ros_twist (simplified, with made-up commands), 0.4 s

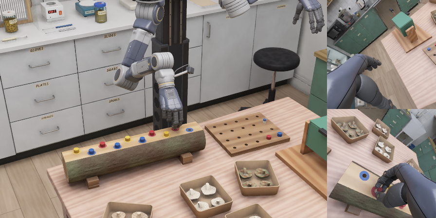R 529 -334 993, 0 0 -100, 98 -20 0, 4, tips 15 38 124, 24 58 125, 6 56 125, -10 42 57, -22 41 52. L 458 319 1237, 0 0 -100, -100 0 0, 96, tips 15 12 123, 21 -106 124, 4 -106 125, -13 -107 122, -28 -104 102. Base. Camera 1801 -1053 1915, -76 40 -51, 47 88 -1

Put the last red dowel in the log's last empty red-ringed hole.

right_twist: {linear: {x: 0.000, y: 0.000, z: -0.015}, angular: {x: 0.00, y: 0.00, z: 0.00}}
right_gripper: {position: 0.000}
right_thumb: {thumb_x: -0.002, thumb_y: -0.007, thumb_z: 0.003}
right_index: {index_x: 0.003, index_y: 0.004, index_z: 0.002}
right_middle: {middle_x: -0.002, middle_y: 0.004, middle_z: 0.003}
right_ring: {ring_x: 0.000, ring_y: 0.000, ring_z: 0.000}
right_little: {little_x: 0.000, little_y: 0.000, little_z: 0.000}
left_twist: {linear: {x: 0.000, y: 0.000, z: 0.000}, angular: {x: 0.00, y: 0.00, z: 0.00}}
left_gripper: {position: 0.096}
left_thumb: {thumb_x: 0.000, thumb_y: 0.000, thumb_z: 0.000}
left_index: {index_x: 0.000, index_y: 0.000, index_z: 0.000}
left_middle: {middle_x: 0.000, middle_y: 0.000, middle_z: 0.000}
left_ring: {ring_x: 0.000, ring_y: 0.000, ring_z: 0.000}
left_little: {little_x: 0.000, little_y: 0.000, little_z: 0.000}
cmd_vel: {linear: {x: 0.000, y: 0.000}, angular: {z: 0.000}}
